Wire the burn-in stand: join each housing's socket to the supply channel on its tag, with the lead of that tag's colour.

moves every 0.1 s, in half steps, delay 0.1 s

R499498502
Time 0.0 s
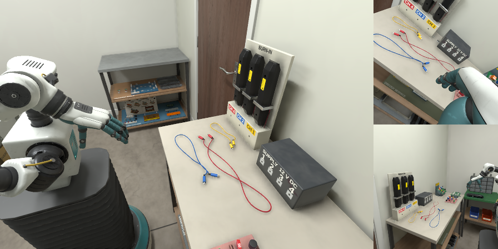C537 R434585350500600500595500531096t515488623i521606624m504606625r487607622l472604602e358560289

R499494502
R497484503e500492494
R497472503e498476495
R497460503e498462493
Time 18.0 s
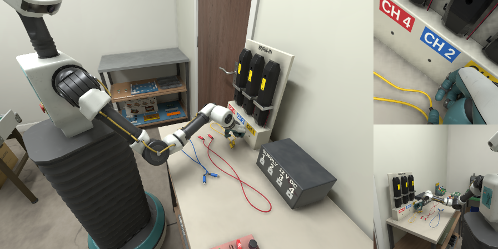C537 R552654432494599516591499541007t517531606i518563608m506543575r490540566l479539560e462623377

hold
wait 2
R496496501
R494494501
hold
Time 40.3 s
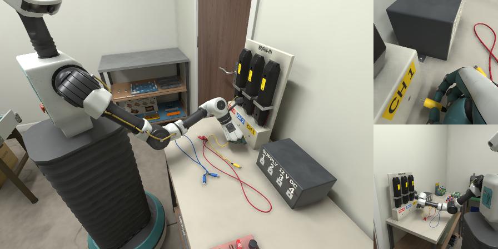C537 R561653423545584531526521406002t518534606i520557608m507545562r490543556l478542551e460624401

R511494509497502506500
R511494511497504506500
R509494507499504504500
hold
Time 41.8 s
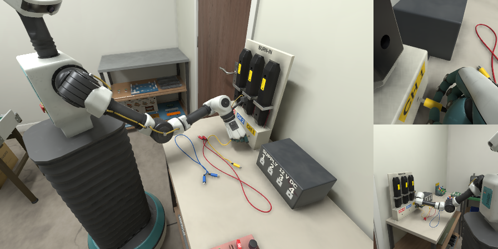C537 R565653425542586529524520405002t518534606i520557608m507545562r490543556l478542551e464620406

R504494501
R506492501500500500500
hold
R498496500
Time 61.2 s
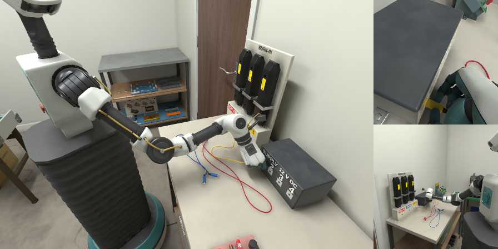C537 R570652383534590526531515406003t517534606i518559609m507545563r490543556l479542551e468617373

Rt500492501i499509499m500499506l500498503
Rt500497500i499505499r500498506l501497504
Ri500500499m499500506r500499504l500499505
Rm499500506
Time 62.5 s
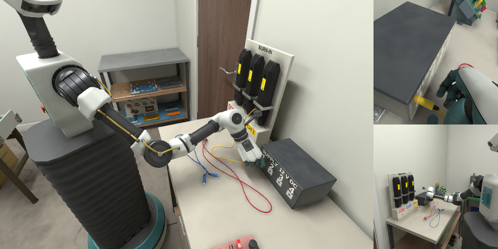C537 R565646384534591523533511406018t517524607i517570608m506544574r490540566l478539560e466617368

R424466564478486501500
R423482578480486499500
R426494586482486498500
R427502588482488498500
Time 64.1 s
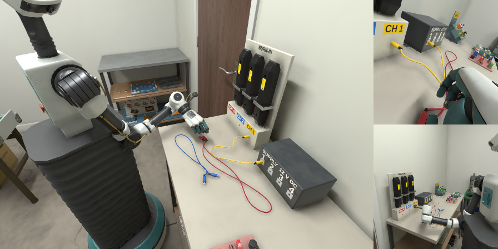C537 R515651437539591490548470417018t517524607i517570608m506544574r490540566l478539560e423638417

hold
hold
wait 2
R498496498
hold
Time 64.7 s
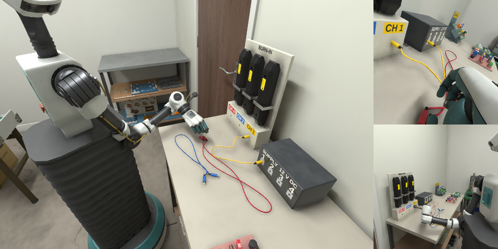C537 R515651437539591490548470417018t517524607i517570608m506544574r490540566l478539560e423638417

hold
hold
R498512500497502506500
R498528500494504515500
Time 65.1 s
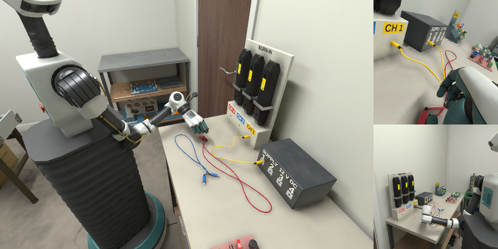C537 R515651437539591490548471417018t517524607i517570608m506544574r490540566l478539560e423638417

R500538500491506521500
R500536500490506519500
R500530500494504513500
R500520502
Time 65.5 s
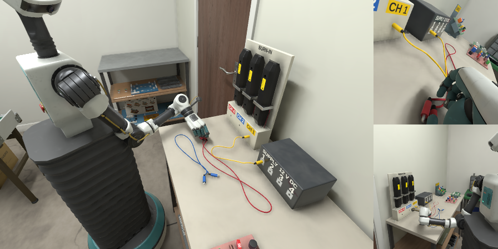C537 R515659437526595483548472417018t517524607i517570608m506544574r490540566l478539560e427637419

R504508503
R513500508502496500500
R524496511502490500500
R530496512500486500500
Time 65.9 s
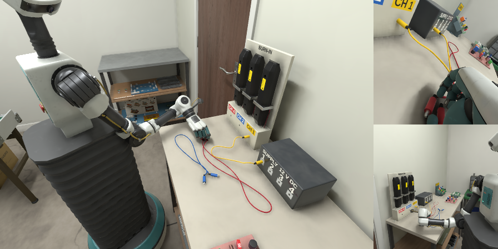C537 R517661438526595484550473418018t517524607i517570608m506544574r490540566l478539560e429636419

R531498508498484500500
R533498508500482498500
R533496504502480498500
R530494500500480500500
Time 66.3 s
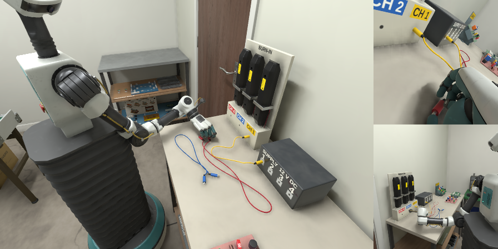C537 R525662440527595486559472424018t517524607i517570608m506544574r490540566l478539560e432635418

R526496495500482500500
R520496495500484500500
R510496497
hold
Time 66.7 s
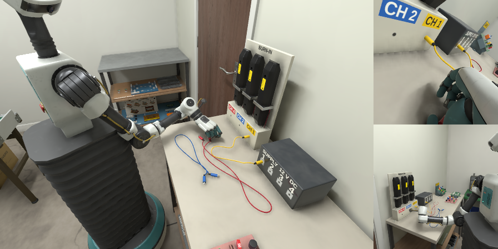C537 R530661439528595490568472432018t517524607i517570608m506544574r490540566l478539560e435635415

hold
R496496501500500498500
hold
hold
R498486498504496501500t500503500i500499500
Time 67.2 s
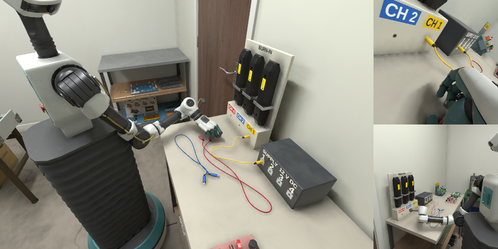C537 R530661439529595490568472432018t517524607i517570608m506544574r490540566l478539560e435636415

R496474497508492503500t500503499i500497499l500500499
R493472495517486506500t500503500i500497500l501500500
R491480493521480505500t500502499i500498499
R491486489525474505500t500501500i500499500
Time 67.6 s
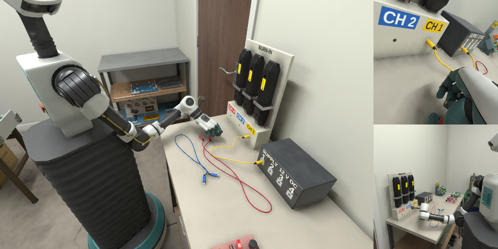C537 R530658439527596500573480435014t517527606i517567607m506544574r490540566l479539559e434637412

R488490487525472505500t500501499i500498499
R488490487523470503500t500499501i500501501
R487492490520468501500t500502500i500497500l500500499
R487494490520468501500t500500501i500500501l499500500
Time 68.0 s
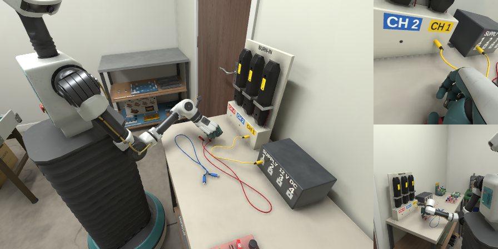C537 R528656437522595520586491449013t517528606i517567607m506544574r490540566l479539560e433640400

R489496489520468501500
R489496491518468500500t500499500
R489498491516466500500l501500500
R489498493516470500500
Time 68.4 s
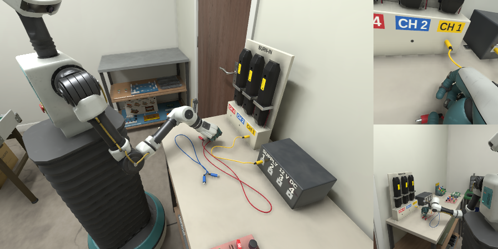C537 R525656436515592537595497469013t517528607i517567608m506544574r490540566l478539560e433640383

R491498493514474502500
R493498495510478503500
R496496497506482501500
hold
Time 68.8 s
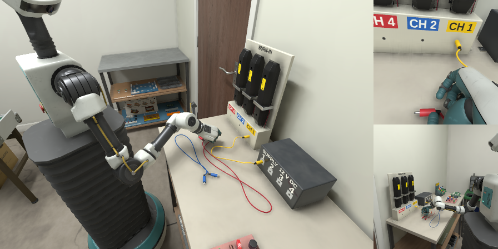C537 R524656435506588547599500487013t517528606i517567608m506544574r490540566l479539559e436636366

hold
hold
hold
hold
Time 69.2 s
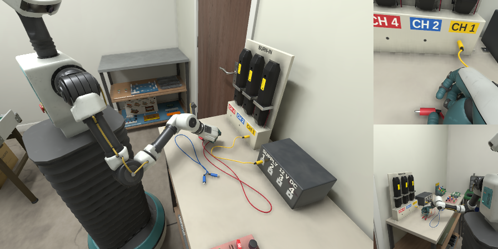C537 R523656435505588548599500489013t517528606i517567608m506544574r490540566l479539559e437635363

hold
R500498502
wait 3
R504512512500484500500
R508524519502468500500
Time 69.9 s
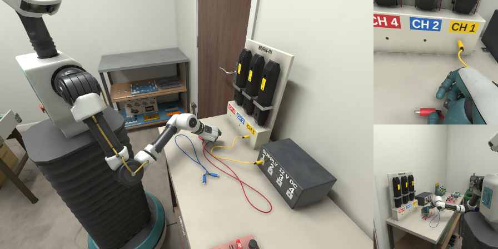C537 R524656435505588547599500489013t517528606i517567608m506544574r490540566l479539559e437635364

R512530517502460500500
R509524509500462500500
R508516503500474498500
R510508503500486498500
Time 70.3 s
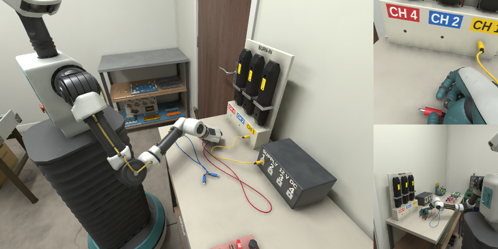C537 R525661437493588548599500513013t517527606i517567608m506544574r490540566l479539559e441632361

R510506503500494500500
R509504505
R504502503
hold
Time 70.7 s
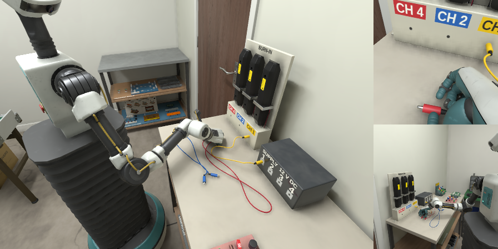C537 R528663438490588547598500520013t517527606i517567608m506544574r490540566l479539559e444631361

hold
hold
R498496500500496500500t500505500i500495500
R496496502500492500500
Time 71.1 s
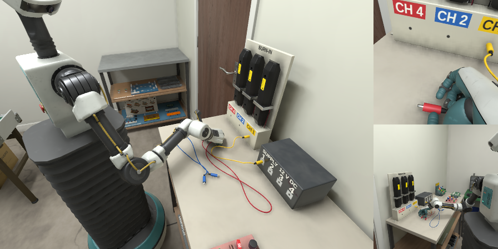C537 R528664438490588547598500520013t517527606i517567608m506544574r490540566l479539559e444631362

R496496501500490500500i500495500
R496496501500488500500i501494500
R494496501500488498500t500501500
R494496503500490498500t500502500i501494499
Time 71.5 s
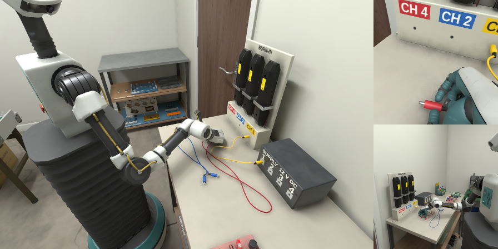C537 R527663438487588546596500526005t517532606i518561608m506544574r490540566l479539559e445630360

R496496502500494500500t500503500i500494499
Rt500500499i500498499
R498498500t501503497i501496497m500500498r500501498l500500498
Rt501507496i501494496m500500497r500500497
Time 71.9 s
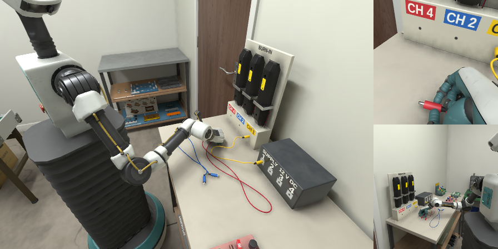C537 R527663438485588546595500531003t517533607i518557609m506544574r490540566l479539559e446629359

Ri501494496m500500497r500500497l501500497
Rt501508497i502492496m500500497r500500497
Rm500500497r500500497l501500498
Rm500500497r500500497l500500498
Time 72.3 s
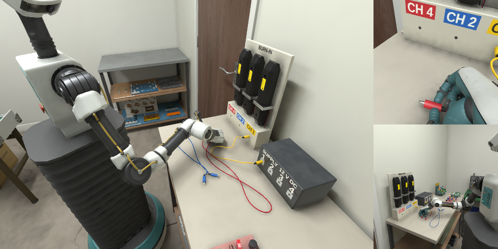C537 R527663438485588546595500531001t518534606i519557608m506544570r490540562l479539556e446629359

Rm500500497r500500497l500500498
hold
Ri500492496m500500497r499501498l500501498
hold
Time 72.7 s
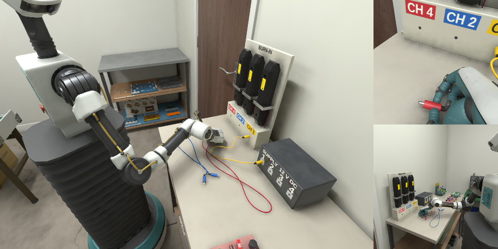C537 R527663438485588546595500531002t518534607i520556608m506544566r491540559l479539554e446629359

R498496502
R498486502500504502500m500501498r500501498l500501498
R498472502501508504500
R498464502501516506500
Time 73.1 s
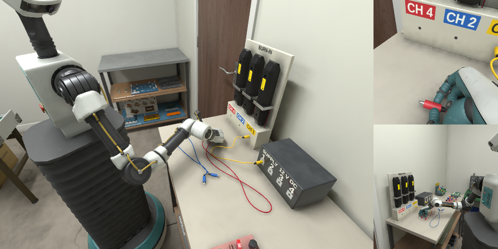C537 R527663438485587546595500530002t518534607i518556608m506544564r490541557l479541552e446629359

R499462504503526510500r500502499
R499466506504532514500
R501466510504534516500
R504466516504536516500
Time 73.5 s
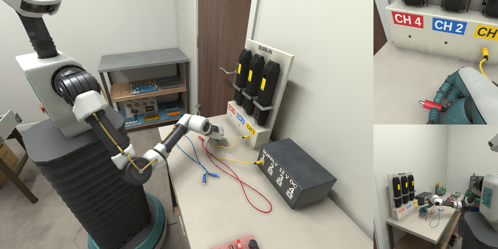C537 R527656438487586550599506514002t518534607i518556608m506545563r490543556l478541551e447629360

R507468521504536516500
R509474525504536516500
R510478529504534516500
R510482531504534514500
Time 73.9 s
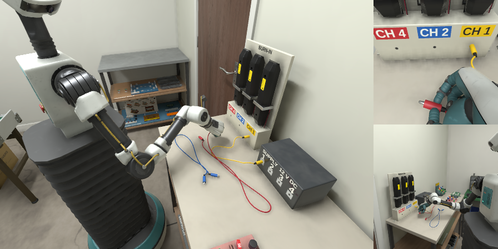C537 R529650442491583556598517490002t518534607i518556608m506545563r490543556l478541551e447632370

R512484531504536512500
R512486533506536513500
R511488535506536513500
R511488535504536512500
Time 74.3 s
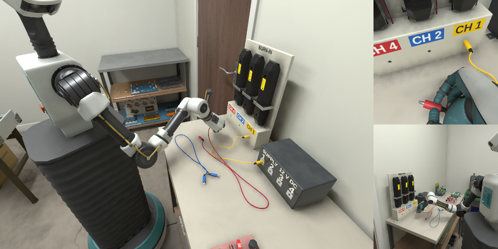C537 R532647448498580560590527467002t518534607i518556608m506545563r490543556l478541551e448634386

R512490535504536512500
R512490535504536512500
R513492537503538510500
R513492539503538510500
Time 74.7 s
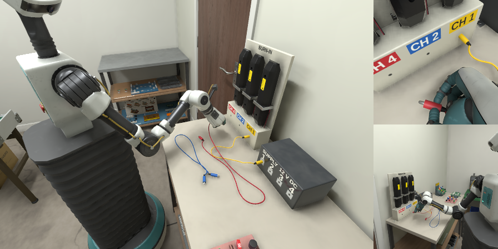C537 R535646456506578562576536446002t518534607i518556608m506545563r490543556l478541551e449633401

R513494539503538508500
R515496536503538506500
R515502538501538506500
R517506536501538504500
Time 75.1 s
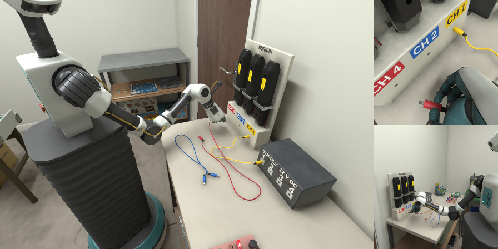C537 R539645463518577560557542429002t518534607i518556608m506545563r490543556l478541551e450628416

R518512534502538502500
R519516526502534500500
R518518518500530500500
R515520510500524500500
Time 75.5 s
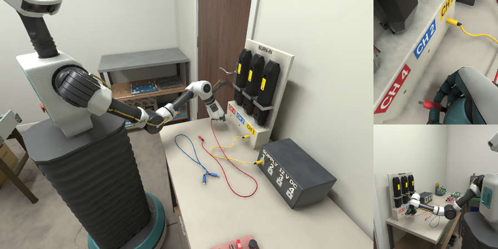C537 R544648470532577555536544417002t518534607i518556608m506545563r490543556l478541551e451621426

R513522506500516498500
R509516505500508498500t500508496
hold
hold
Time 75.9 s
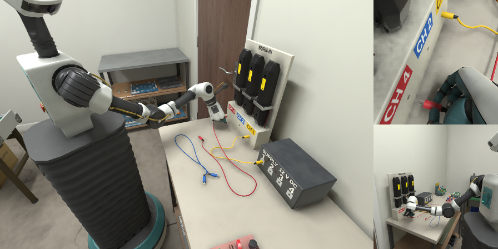C537 R547653471539578550525543413002t518534606i518556608m506545563r490543556l478541551e453618429

hold
hold
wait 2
R496494499
hold
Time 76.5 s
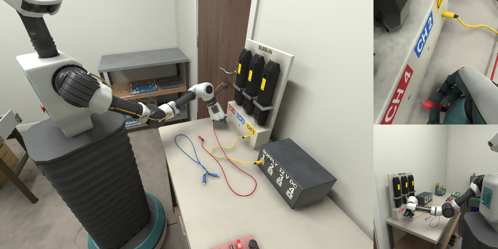C537 R547653472539577550525543413002t517534606i518556608m506545563r490543556l478541551e453617430

hold
hold
R504496503501508504500
R513494506499514506500
R515492506499516506500
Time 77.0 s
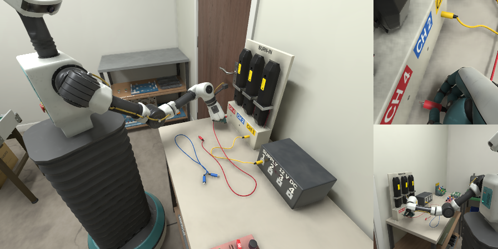C537 R548653472539578549523544413002t517534606i518556608m506545563r490543556l478541551e454617430

R511494505499514506500
R504496503499508504500
Ri502491495
hold
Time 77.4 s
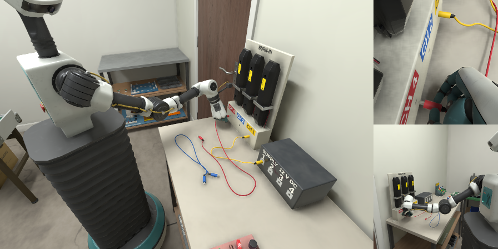C537 R551653473540580545513544411002t517534606i518556608m506545563r490543556l478541551e458609434

hold
hold
R498496500
R500496500
